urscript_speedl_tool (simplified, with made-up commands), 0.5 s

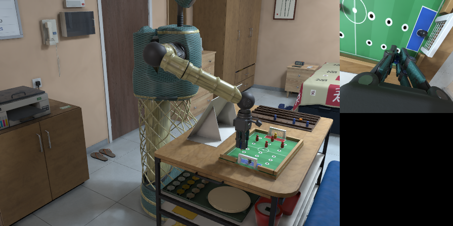R 355 670 1367, 0 100 0, -61 0 -79, 11. Base. Camera 749, 0 34 94, 100 1 0

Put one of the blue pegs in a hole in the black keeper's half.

speedl(in_tool([-0.004, 0.007, 0.032, 0.00, 0.00, 0.00]), a=5)
rq_move(255)
set_base([0.000, 0.000, 0.000])
